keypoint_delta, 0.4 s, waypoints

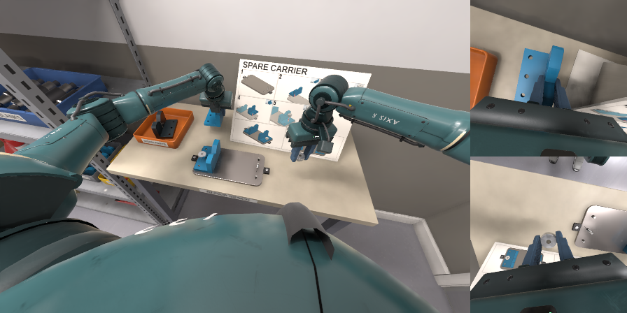R 197 406 327, 1 100 -1, -98 0 -18, 29. L -61 435 584, 5 90 43, 99 1 -15, 18. Base. Head 18 51. Camera 517, 0 78 63, 100 0 0

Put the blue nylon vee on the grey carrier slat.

R500500500472500495528499505 L520479481459498509493498494 B500500500
